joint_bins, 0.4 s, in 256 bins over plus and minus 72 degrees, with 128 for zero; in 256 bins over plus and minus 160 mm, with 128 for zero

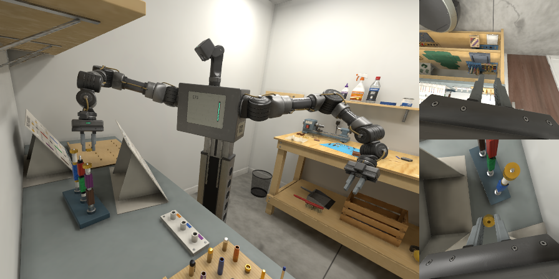R joints 111 53 -111 106 -64 10 -100, 545 -328 1035, 19 23 -95, 90 -44 7, 23. L joints 71 131 -109 88 -35 51 27, 94 701 975, 59 -32 -74, 54 84 7, 22. Torso joints 769. Base. Camera 1010 447 1341, -87 -40 -28, -44 89 9

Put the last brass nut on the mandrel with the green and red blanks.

135 90 119 103 119 147 121 39 128 128 128 128 128 128 128 52 128 128 128 128
